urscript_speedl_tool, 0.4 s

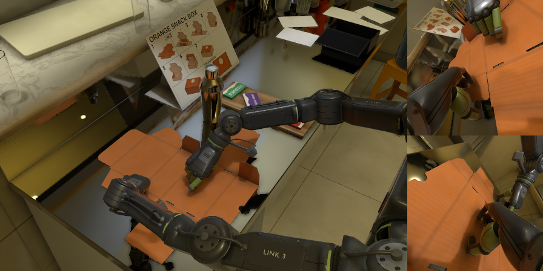R -22 911 782, -21 97 14, -59 -1 -80, 29, tips 16 17 107, 16 77 107, 6 44 74, -10 40 66, -22 39 60. L -200 908 705, -17 98 12, -27 7 -96, 29, tips 16 -16 107, 16 -77 108, 6 -44 74, -10 -40 66, -22 -39 59. Base. Camera 911, -1 67 74, 100 1 0

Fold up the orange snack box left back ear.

speedl(in_tool([0.001, -0.001, 0.004, 0.00, 0.00, 0.00]), a=5) # right
rq_move(172) # right
set_thumb([-0.003, -0.001, 0.001]) # right
set_index([0.000, 0.002, 0.002]) # right
set_middle([0.000, 0.000, 0.000]) # right
set_ring([0.000, 0.000, 0.000]) # right
set_little([0.000, 0.000, 0.000]) # right
speedl(in_tool([0.003, 0.000, 0.007, 0.00, 0.00, 0.00]), a=5) # left
rq_move(177) # left
set_thumb([0.000, 0.000, 0.000]) # left
set_index([0.000, 0.000, 0.000]) # left
set_middle([0.000, 0.000, 0.000]) # left
set_ring([0.000, 0.000, 0.000]) # left
set_little([0.000, 0.000, 0.000]) # left
set_base([0.000, 0.000, 0.000])
